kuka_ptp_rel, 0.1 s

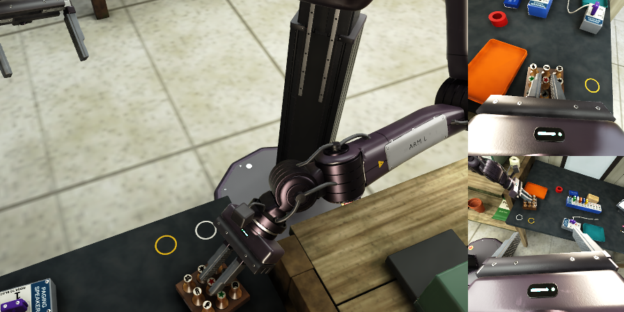R joints -5 76 21 113 -66 19 -134, 490 -297 1129, 47 62 -63, 88 -43 23, 110. L joints 19 24 -39 91 -18 -39 -140, 604 47 876, 68 -35 -64, -46 -89 0, 18. Torso joints 787. Camera 879 222 1599, -57 -28 -78, -44 90 0

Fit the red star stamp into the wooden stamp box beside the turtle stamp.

R: PTP_REL {A1 -0.07, A2 -0.10, A3 0.16, A4 0.07, A5 -0.11, A6 -0.05, A7 -0.01}
L: PTP_REL {A1 -0.04, A2 0.07, A3 0.04, A4 0.20, A5 -0.06, A6 -0.10, A7 0.07}
L: GRIP(27.6)
